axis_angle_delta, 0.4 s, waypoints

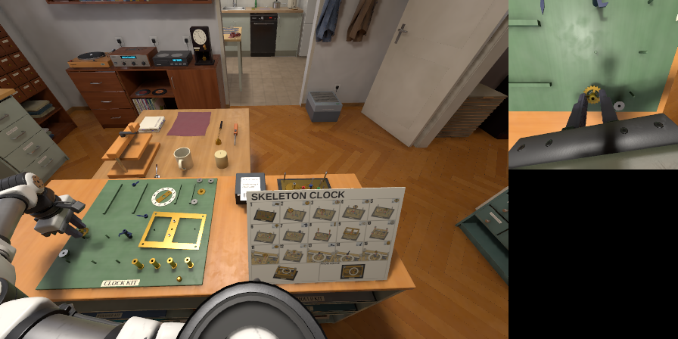R 577 572 61, 0 -1 -100, -97 -23 0, 23. Base. Camera 251 -2 662, 70 -2 -71, -3 -100 0

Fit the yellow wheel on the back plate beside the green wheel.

position: 0.0 0.0 0.7; gripper: 0.0
base: 0.0 0.0 0.0
